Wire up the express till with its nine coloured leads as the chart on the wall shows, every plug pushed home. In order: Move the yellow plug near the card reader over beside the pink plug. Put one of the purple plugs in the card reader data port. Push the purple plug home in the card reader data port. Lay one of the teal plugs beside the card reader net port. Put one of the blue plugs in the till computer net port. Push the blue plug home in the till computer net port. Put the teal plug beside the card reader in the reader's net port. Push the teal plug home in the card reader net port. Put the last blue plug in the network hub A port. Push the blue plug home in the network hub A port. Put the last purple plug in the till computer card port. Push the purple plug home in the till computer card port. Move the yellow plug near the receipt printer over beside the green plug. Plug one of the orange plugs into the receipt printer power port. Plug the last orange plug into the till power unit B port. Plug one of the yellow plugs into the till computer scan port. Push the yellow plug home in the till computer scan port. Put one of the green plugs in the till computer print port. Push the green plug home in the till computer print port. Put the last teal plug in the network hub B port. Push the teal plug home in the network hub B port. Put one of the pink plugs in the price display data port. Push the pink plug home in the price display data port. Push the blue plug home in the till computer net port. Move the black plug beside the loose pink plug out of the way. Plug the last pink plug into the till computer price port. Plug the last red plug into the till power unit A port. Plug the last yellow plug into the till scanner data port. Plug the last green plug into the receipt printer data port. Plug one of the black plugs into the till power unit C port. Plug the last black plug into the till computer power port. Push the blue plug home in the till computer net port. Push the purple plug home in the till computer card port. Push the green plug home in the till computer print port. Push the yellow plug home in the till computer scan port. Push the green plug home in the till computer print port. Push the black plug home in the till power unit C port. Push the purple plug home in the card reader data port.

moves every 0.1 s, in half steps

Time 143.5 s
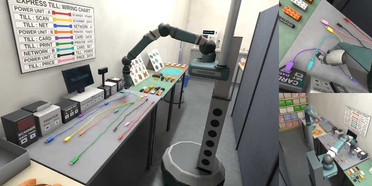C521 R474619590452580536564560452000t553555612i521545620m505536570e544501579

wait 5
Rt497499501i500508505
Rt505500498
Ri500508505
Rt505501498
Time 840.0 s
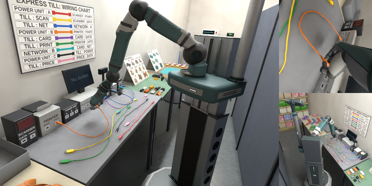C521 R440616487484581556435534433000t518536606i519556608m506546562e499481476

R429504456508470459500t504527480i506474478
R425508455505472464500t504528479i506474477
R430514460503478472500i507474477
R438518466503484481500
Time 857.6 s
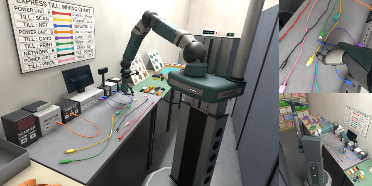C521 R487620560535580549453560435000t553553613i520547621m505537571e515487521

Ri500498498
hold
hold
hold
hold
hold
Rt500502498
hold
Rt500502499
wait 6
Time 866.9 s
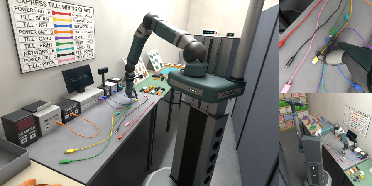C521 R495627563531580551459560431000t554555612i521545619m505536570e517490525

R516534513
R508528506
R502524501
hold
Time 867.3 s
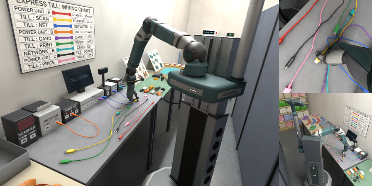C521 R496633564531580551459560431000t554555612i521544619m505536570e517495528

Rt500500499i499503501
R500502500t499499498i499504501
Rt500495500i498504502
Rt501493500i500501501
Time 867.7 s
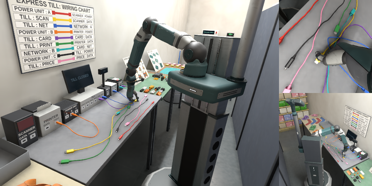C521 R496633564531580551459560431000t554552611i519546620m505536570e517496528

Rt501496501i501500501
R502502500t500503499i501499500
Rt499507498
R501502498t499507498i500499500
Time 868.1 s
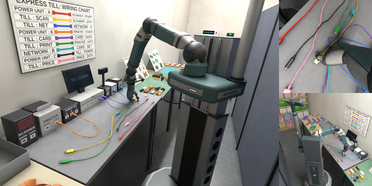C521 R496633564531580551459560431000t554552611i520545620m505536570e517496528

Rt499505498i500500499
hold
Ri501502500
Rt500502500
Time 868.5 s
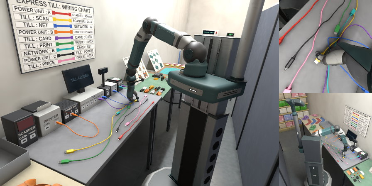C521 R496633564531580551459560431000t554555610i521545619m505536570e517496528

Rt500501500
Rt500499500i500501501
Rt500497501i499500501
Rt500496501i499499500
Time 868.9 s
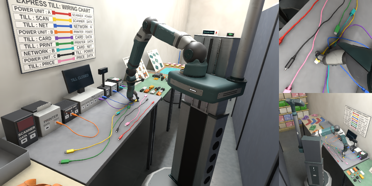C521 R496633564531580551459560431000t555554610i521545619m505536570e517496528

R502504500
Rt500502499
Rt499504499i500501501
Rt499505498i501502501
Rt499506498i501503502
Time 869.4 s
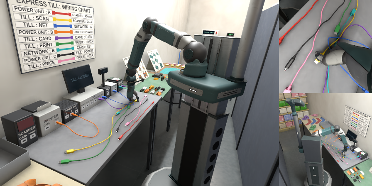C521 R496633564531580551459560431000t555553611i520544619m505536570e517496528

Rt499506498
Rt499506498i501504502
Rt492503501
Rt492501502i500503500
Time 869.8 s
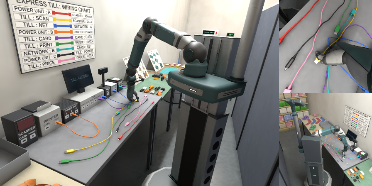C521 R496633564531580551459560431000t555554611i521545620m505536570e517496528

Rt493499503
Rt495498503
Rt496497503
Rt496495503i499500501
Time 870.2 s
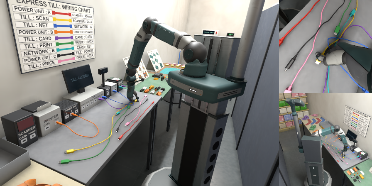C521 R497633563532580551459560431000t552553612i521546619m505536570e517496528

Rt497495503i500498500
Ri499497499
Rt497499501i500497500
Rt497502500i500499500
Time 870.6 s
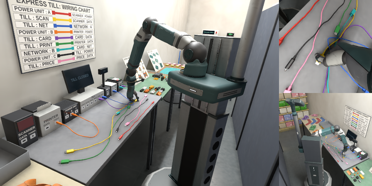C521 R496633563532580551459560431000t551549614i520543619m505536570e517496528

Rt497504499i501501501
Rt496507498i501504501
Rt496510497
Rt496510497
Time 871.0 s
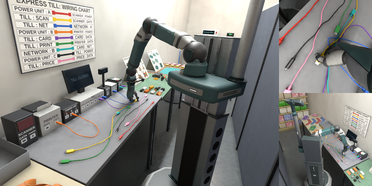C521 R496633564531580551459560431000t551550614i521545619m505536570e517496528

Rt496510497i501503500
R502500500t496510497
R505494497i500502501
R507488496i499499501
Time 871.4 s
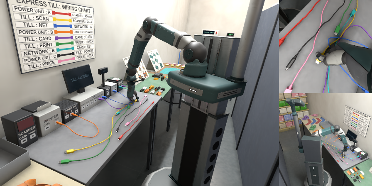C521 R497633564531580551459560431000t551554613i521547619m505536570e517495528

R507484496i499497499
R506488499i499497500
R504494499t497502500i500496499
Ri500499500
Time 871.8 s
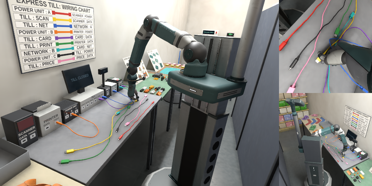C521 R498630563531580551459560431000t547561611i520545620m505536570e518493528

hold
Ri500501500
R493494498500502500500
R483480490500506500500
R475470482500508500500
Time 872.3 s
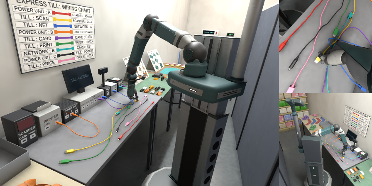C521 R497629563532580551458560432000t546561611i520545620m505536570e517491526

R470464479500506500500
R470464481500506500500
R473468482500506500500
R480478486500504500500
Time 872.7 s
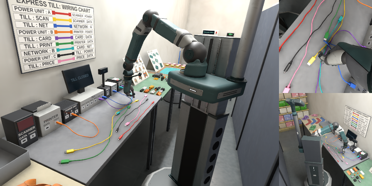C521 R491621558535580549454560434000t546561611i520545620m505536570e516486521

hold
hold
R500500502
hold
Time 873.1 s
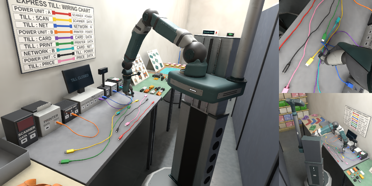C521 R489620557535580549454560435000t546561611i520545620m505536570e516485521

Rt498495504
Rt505493503
Rt505493502
hold
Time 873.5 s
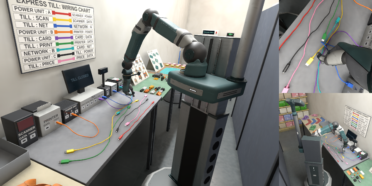C521 R489620557535580549454560435000t549555614i520545620m505536570e516485521

Rt505498499
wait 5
Rt499501499
Rt500502499
hold
hold
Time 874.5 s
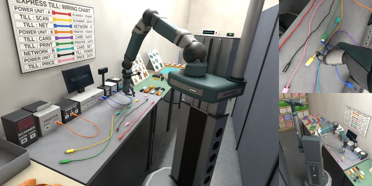C521 R489620557535580549454560435000t553555612i520545620m505536570e516485521

hold
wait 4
R510512508500502500500
R522526515500504500500
R530534521500506500500
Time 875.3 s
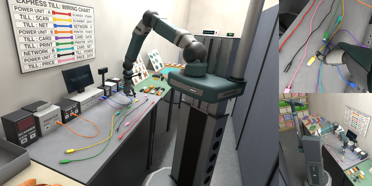C521 R492622559536580549453560435000t553555612i520545620m505536570e516487523

R531536523500506500500
R525536518
R516534513500502502500
R508528506
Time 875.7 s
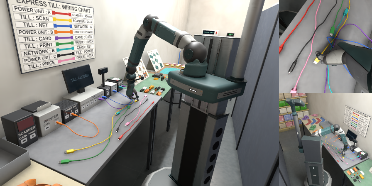C521 R497629562537580547451560437000t553555612i520545620m505536570e517493527

R502524501
R500512500500500500500
Rt500499500
Rt499500498
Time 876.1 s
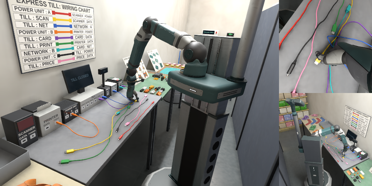C521 R497633563537580547451560437000t554555612i520545620m505536570e517495528

Rt500496499
R502502500t500495501
R501502498t500497501i500501500
R503502497t499503499
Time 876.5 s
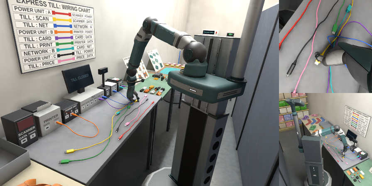C521 R497633563537580547451560437000t554551612i520544619m505536570e517496528

Rt499505498
Rt499507498i501502501
Rt499508497
Rt499508497
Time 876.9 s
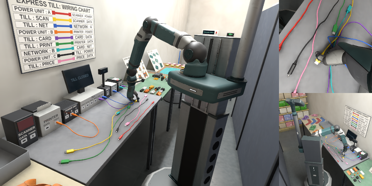C521 R498633563537580547451560437000t554554611i521545620m505536570e517495528

hold
Rt492504501
Rt491501502i499500500
Rt492498503
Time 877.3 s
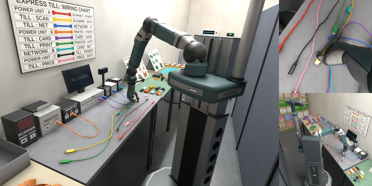C521 R498633562537580547451560437000t551554612i520546620m505536570e517495528

Rt493495504i499499500
Rt496495503i500498499
Rt496495503
hold
